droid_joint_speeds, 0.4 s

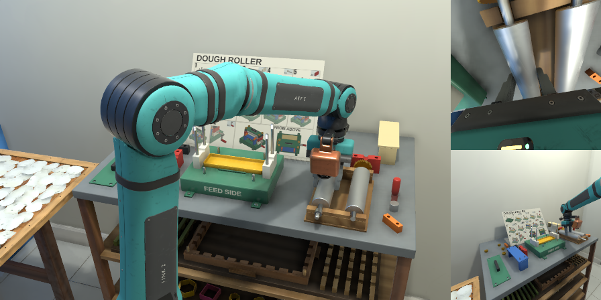R joints 47 3 109 -4 77 155, 436 -428 47, -16 6 -99, -35 -94 0, 43. Base. Camera -545 -185 737, 86 1 -50, -2 -100 -5

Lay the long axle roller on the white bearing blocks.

[-0.09, -0.08, -0.26, -0.06, 0.32, -0.32, 0.70, 0.000, 0.000, 0.000]
